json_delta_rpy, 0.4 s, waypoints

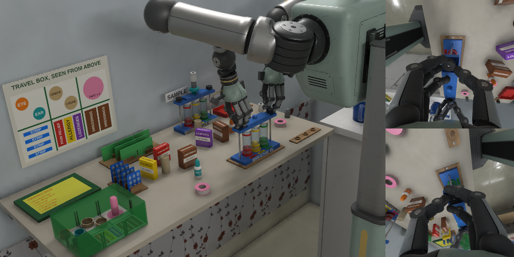R 398 -94 1065, -5 16 -99, -97 23 9, 19, tips 0 -10 143, 23 -1 141, 0 26 148, -23 -1 141. L 394 78 1067, -11 -15 -98, 99 -10 -10, 22, tips 0 17 144, 23 -14 146, 0 -23 148, -23 -4 142. Base. Camera -643 1193 1759, 68 -59 -42, -68 -73 -6

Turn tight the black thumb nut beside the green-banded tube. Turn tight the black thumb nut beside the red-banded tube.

{"right": {"position": {"x": -0.8, "y": 1.7, "z": 0.0}, "rotation": {"roll": 0.1, "pitch": 0.0, "yaw": 0.1}, "grip": 0.03, "thumb": {"thumb_x": 0.0, "thumb_y": 14.5, "thumb_z": -6.0}, "index": {"index_x": 0.0, "index_y": 1.0, "index_z": 1.0}, "middle": {"middle_x": 0.0, "middle_y": -32.0, "middle_z": -12.0}, "ring": {"ring_x": 0.0, "ring_y": 1.0, "ring_z": 1.0}}, "left": {"position": {"x": -3.8, "y": 5.2, "z": -0.6}, "rotation": {"roll": 0.6, "pitch": 0.2, "yaw": 39.3}, "grip": 0.31, "thumb": {"thumb_x": 0.0, "thumb_y": 12.5, "thumb_z": 0.0}, "index": {"index_x": 0.0, "index_y": -10.0, "index_z": 1.0}, "middle": {"middle_x": 0.0, "middle_y": -4.9, "middle_z": -1.0}, "ring": {"ring_x": 0.0, "ring_y": -18.3, "ring_z": 3.8}}, "base": {"forward": 0.0, "left": 0.1, "turn_left": 0.0}}
